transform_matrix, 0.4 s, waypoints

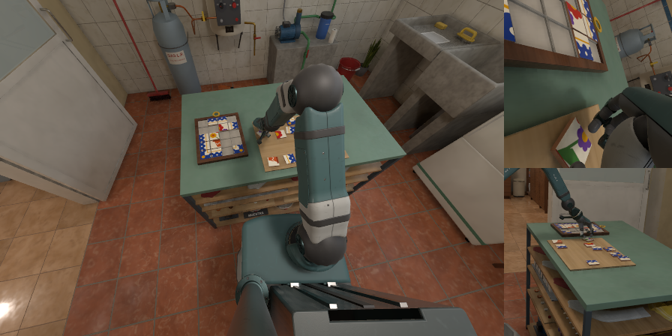R 636 102 28, 23 -30 -93, 80 60 0, 27, tips 15 18 111, 16 77 115, 6 43 73. Base. Camera 7 172 723, 50 -1 -87, -2 -100 0
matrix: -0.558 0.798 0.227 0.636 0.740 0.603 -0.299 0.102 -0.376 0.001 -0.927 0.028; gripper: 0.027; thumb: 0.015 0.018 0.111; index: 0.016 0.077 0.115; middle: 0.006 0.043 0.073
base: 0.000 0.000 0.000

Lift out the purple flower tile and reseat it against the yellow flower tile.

matrix: -0.558 0.798 0.227 0.636 0.740 0.603 -0.299 0.102 -0.376 0.001 -0.927 0.026; gripper: 0.023; thumb: 0.017 0.019 0.106; index: 0.017 0.074 0.107; middle: 0.006 0.043 0.074
